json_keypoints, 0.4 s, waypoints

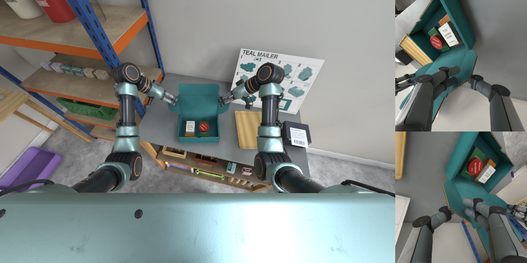R 580 -128 177, 21 53 -82, -55 76 35, 10, tips 0 -15 144, 12 10 145, -12 14 146. L 580 124 177, 20 -53 -82, 55 76 -35, 9, tips 0 14 144, 12 -10 144, -12 -15 145. Base. Head 0 60. Camera 121 0 687, 50 0 -87, 0 -100 0
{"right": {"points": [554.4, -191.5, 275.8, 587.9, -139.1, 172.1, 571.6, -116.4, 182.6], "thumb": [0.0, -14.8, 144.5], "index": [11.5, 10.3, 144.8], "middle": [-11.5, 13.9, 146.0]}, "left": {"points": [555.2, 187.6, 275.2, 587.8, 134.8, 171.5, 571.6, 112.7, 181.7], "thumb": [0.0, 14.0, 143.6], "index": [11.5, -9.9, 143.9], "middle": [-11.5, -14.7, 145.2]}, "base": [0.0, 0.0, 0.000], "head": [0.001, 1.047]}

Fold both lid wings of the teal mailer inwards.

{"right": {"points": [539.5, -168.2, 274.9, 569.4, -118.4, 168.7, 563.7, -90.6, 185.2], "thumb": [0.0, -15.0, 144.9], "index": [11.5, 14.9, 146.4], "middle": [-11.5, 14.7, 145.8]}, "left": {"points": [540.7, 163.9, 275.1, 569.6, 111.1, 170.5, 564.8, 89.0, 183.6], "thumb": [0.0, 12.4, 143.7], "index": [11.5, -11.6, 144.9], "middle": [-11.5, -12.5, 145.2]}, "base": [-0.2, 0.1, 0.000]}
